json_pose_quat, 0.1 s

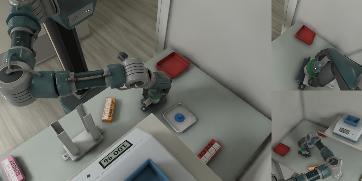R 552 -20 79, 0 0 -100, 27 96 0, 72, tips 15 3 125, 24 90 126, 6 90 126, -10 40 62, -22 40 56. Camera 800 -410 738, -38 43 -82, 75 66 -1
{"arm": {"position": [0.552, -0.020, 0.079], "rotation": [0.001, -0.134, -0.991, 0.001], "gripper": 0.072, "thumb": [0.015, 0.003, 0.125], "index": [0.024, 0.090, 0.126], "middle": [0.006, 0.090, 0.126], "ring": [-0.010, 0.040, 0.062], "little": [-0.022, 0.040, 0.056]}}

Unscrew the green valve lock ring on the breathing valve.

{"arm": {"position": [0.553, -0.018, 0.079], "rotation": [-0.001, -0.300, -0.954, -0.002], "ring": [-0.010, 0.040, 0.063], "little": [-0.021, 0.039, 0.057]}}
